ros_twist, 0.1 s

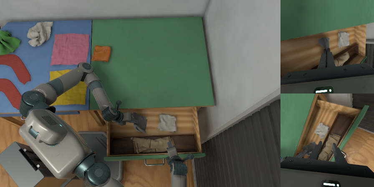R 461 -390 881, 36 39 -85, -32 -80 -50, 46. L 442 -112 774, 43 -40 -81, 56 -59 58, 2. Base. Camera 191 -387 2357, 24 23 -94, 71 -71 1

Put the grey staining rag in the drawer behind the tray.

right_twist: {linear: {x: 0.000, y: 0.000, z: 0.000}, angular: {x: 0.00, y: 0.00, z: 0.00}}
right_gripper: {position: 0.046}
left_twist: {linear: {x: -0.064, y: 0.061, z: -0.037}, angular: {x: 0.07, y: 0.09, z: -0.01}}
left_gripper: {position: 0.000}
cmd_vel: {linear: {x: 0.000, y: 0.000}, angular: {z: 0.00}}
